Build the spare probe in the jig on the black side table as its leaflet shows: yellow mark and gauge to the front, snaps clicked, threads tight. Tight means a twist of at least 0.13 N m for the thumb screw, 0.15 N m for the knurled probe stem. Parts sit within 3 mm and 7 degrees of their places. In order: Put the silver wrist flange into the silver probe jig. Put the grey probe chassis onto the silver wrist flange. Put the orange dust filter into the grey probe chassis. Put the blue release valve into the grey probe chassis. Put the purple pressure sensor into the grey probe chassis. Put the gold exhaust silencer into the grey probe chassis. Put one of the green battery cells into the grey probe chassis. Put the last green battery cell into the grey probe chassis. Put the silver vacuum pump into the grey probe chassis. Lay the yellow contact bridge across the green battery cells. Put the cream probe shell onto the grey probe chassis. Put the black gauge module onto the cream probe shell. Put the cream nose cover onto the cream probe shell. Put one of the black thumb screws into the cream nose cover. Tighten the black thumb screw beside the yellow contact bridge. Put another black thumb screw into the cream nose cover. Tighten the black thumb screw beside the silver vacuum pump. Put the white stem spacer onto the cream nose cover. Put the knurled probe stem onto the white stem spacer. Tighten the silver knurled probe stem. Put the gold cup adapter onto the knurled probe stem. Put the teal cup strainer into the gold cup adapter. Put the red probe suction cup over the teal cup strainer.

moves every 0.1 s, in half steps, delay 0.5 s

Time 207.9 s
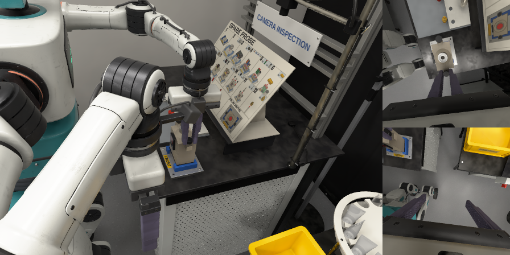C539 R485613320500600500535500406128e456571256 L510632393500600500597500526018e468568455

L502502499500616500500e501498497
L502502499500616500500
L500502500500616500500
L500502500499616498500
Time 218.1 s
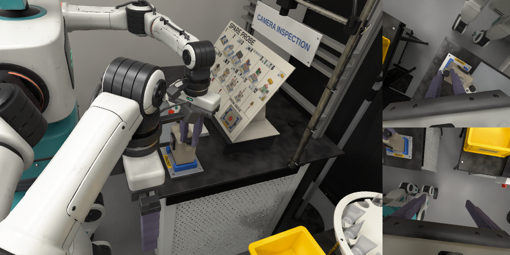C539 R485613320500600500535500406128e457571256 L510633393500600500409500542026e468568456

L500500500500386500500
L500500500500384500500
L499500498500384500500e501498497
L500500500500384500500
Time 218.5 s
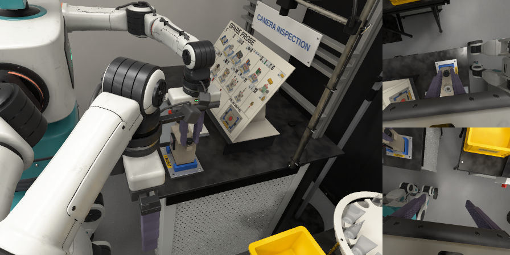C539 R485613320500600500535500406128e456571256 L510633393501600500410501456026e468569456

L500500500498384501500
L500500500498384501500e500498500
L501500502500384500500
L500500500500386500500
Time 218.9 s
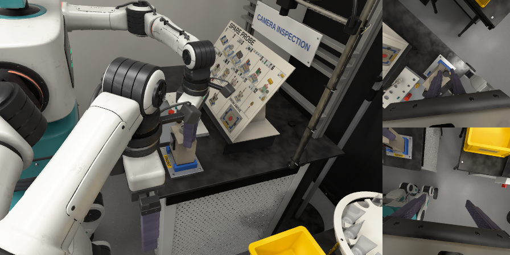C539 R485613320500600500535500406128e456571256 L510633393500600500477500403026e468569456

L500500500500386500500e500498500
L500500500500384500500
L500500500500392500482
L500500500500434500500
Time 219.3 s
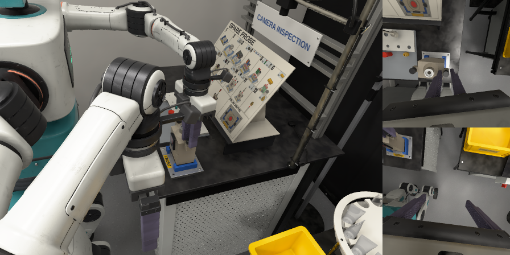C539 R485613320500600500535500406128e456571256 L510633393500600500561500421026e468568455

L500500500500478500500
hold
hold
L500500500
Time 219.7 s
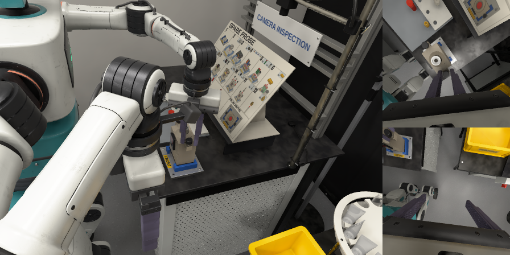C539 R485613320500600500535500406128e456571256 L510633393500600500600500497026e468568455

hold
hold
L500500500500548500500e498492504
L500500500500598500500
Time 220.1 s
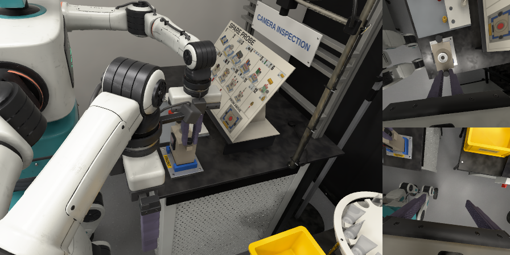C539 R485613320500600500535500406128e456571256 L510633393500600500597500526019e468569455

L500500500500614500500
L500500500500616500500
L500500500500616500500e500500500
L500500500500616500500
L500500500500616500500
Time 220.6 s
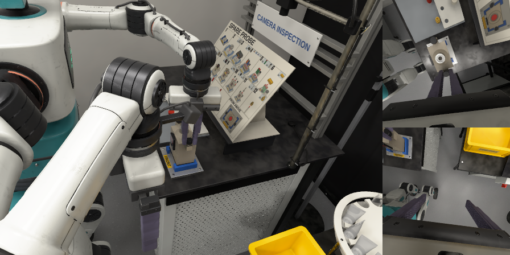C539 R485613320500600500535500406128e456571256 L510633393500600500600500501018e468568455

L502500499500616500500e501496497
L502500499500614500500
L500500500500614500500
L500500500500616500500
